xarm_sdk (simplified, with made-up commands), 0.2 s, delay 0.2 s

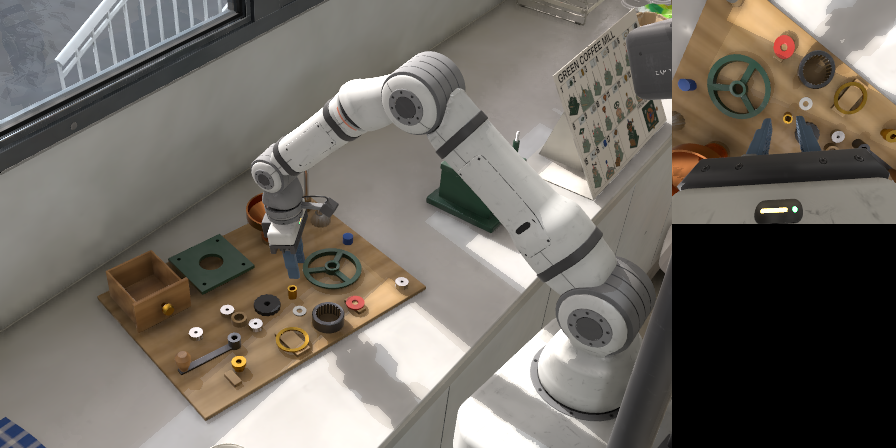R 628 67 89, -12 -8 -99, -54 84 0, 34. Base. Camera -281 953 1233, 52 -57 -64, -73 -69 2
arm.set_servo_cartesian([628.1, 67.4, 88.5, -179.9, -8.6, -147.1])
arm.set_gripper_position(266)
base.move(0.0, 0.0, 0.0)

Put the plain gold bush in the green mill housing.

arm.set_servo_cartesian([634.1, 74.7, 68.1, -179.9, -8.1, -147.1])
base.move(-0.2, 0.0, 0.0)
